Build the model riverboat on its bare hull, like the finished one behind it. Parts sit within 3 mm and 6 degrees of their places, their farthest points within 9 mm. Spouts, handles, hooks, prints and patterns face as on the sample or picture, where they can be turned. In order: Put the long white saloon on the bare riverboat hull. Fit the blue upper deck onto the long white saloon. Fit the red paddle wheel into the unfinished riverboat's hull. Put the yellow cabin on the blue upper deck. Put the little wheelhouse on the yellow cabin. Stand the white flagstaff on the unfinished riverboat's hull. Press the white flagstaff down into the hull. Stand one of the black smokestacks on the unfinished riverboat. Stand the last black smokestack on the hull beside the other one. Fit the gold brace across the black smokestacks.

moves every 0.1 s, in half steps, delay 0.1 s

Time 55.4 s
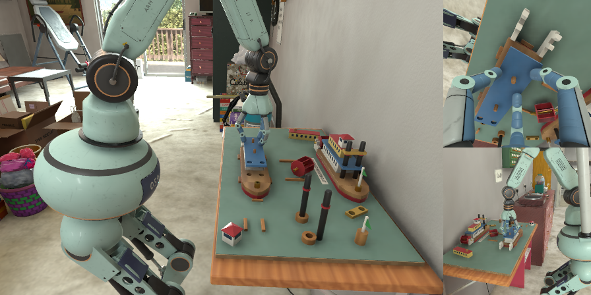C525 R530591463500600500600500496052t500464648i528517647m471517647e485458444

R516472490501506501500t500493499
R534472481503516503500
R554480467506532506500
R570492457506550509500
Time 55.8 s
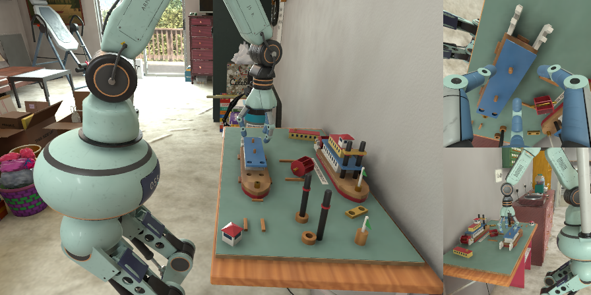C525 R533586461499600501599501490074t500454647i539523647m461522647e483457441

R573502454507558510500
R570508457506560511500
R571512456504560513500
R571514456504556513500
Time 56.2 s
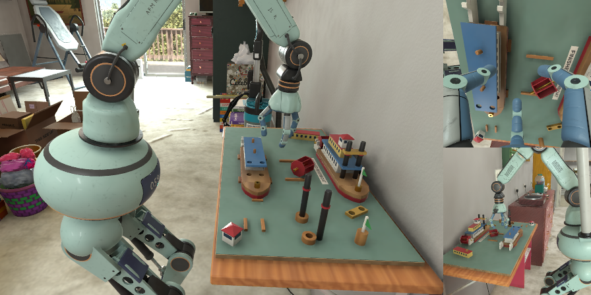C525 R549586452493599508586510450075t500454647i539523647m461523647e492463437

R561518463503542509500
R546518469501526504500
R527516482501512501500
R514512492500504500500
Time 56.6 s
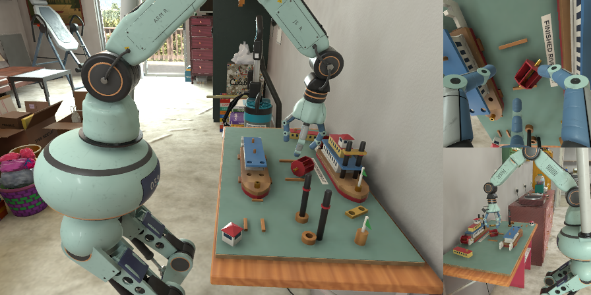C525 R562589443489599513565517426075t500454647i539523647m461523647e502472433

R506506497
hold
hold
hold
